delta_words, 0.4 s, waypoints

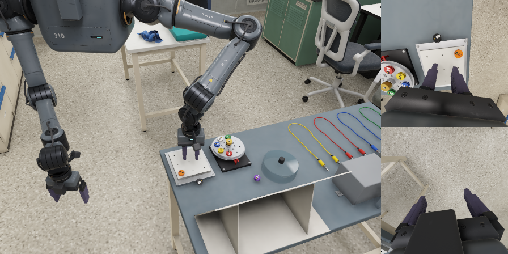R -411 860 596, 0 100 0, -100 0 6, 94. L 10 804 751, 0 100 0, -100 0 -3, 34. Base. Camera 1717, 1 66 75, 100 -1 0

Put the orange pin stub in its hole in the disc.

R right 0 L left 36 down 24 near 33 ccw 9 B500500500
